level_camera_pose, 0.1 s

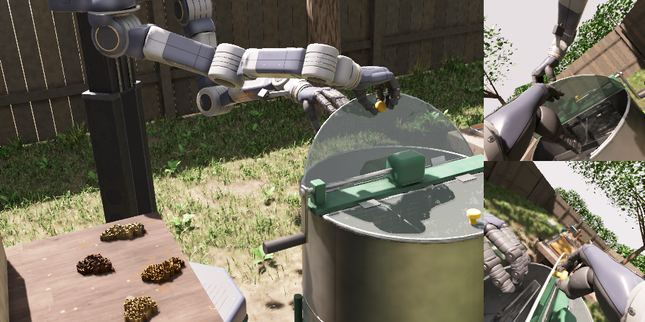R 296 410 1224, 39 90 20, 70 -44 56, 12, tips 17 32 124, 22 57 125, 3 62 126, -12 55 122, -28 56 109. L 191 479 1293, 32 68 -65, -30 73 61, 96, tips 15 12 123, 21 -106 124, 4 -106 125, -13 -107 122, -28 -104 102. Camera 1488, -2 40 92, 100 6 0
R574602556539590520570456556012t500500500i500500500m500500500r500500500l500500500 L548620573532568435470573561096t500500500i500500500m500500500r500500500l500500500

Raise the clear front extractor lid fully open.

R574603556539590520570457557000t499527488i499485494m501489494 L548620566532568435470573561096
